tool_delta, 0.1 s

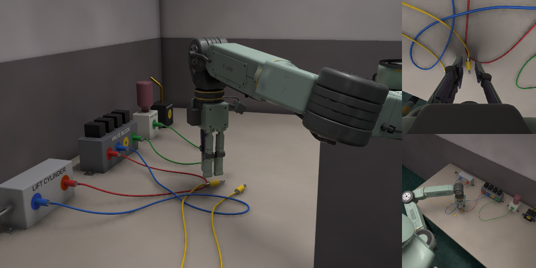R 17 332 894, 0 100 1, -41 0 91, 26. Base. Camera 380, 0 28 96, 100 0 0

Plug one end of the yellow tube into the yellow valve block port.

R500500502501500498494 B500500500
